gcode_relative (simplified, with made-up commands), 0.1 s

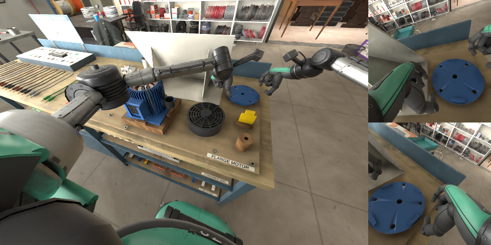R 709 -118 48, -11 31 -95, 94 34 0, 23, tips 17 20 106, 16 74 108, 7 43 74, -10 40 66, -22 39 60. L 640 27 59, 10 -30 -95, -94 -34 1, 24, tips 17 -20 107, 16 -74 108, 6 -43 74, -10 -40 66, -21 -39 60. Base. Head 21 43. Camera 139 30 412, 58 26 -77, 36 -93 -5

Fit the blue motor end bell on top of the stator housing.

T1 G91 G1 X0.0 Y0.0 Z0.0 A0.0 B0.0 C0.0 S23.3
T2 G91 G1 X2.5 Y1.6 Z-3.3 A0.0 B0.0 C0.0 S24.3
